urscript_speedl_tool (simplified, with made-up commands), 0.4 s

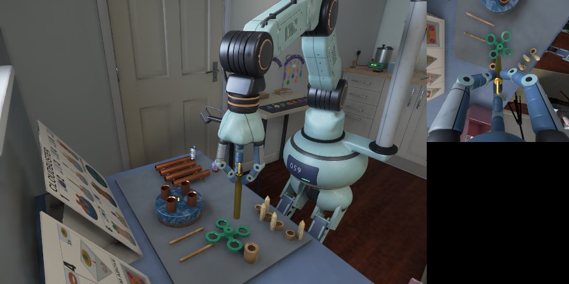R 58 304 476, 0 100 -1, 91 1 42, 9, tips 0 -11 146, 11 6 146, -12 7 146. Base. Camera 509, 1 43 90, 100 -1 0

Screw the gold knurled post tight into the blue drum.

speedl(in_tool([0.223, -0.125, -0.033, -0.03, 0.03, 0.12]), a=5)
rq_move(245)
set_thumb([0.000, 0.000, 0.000])
set_index([0.000, 0.000, 0.000])
set_middle([0.000, 0.000, 0.000])
set_base([0.000, 0.000, 0.000])
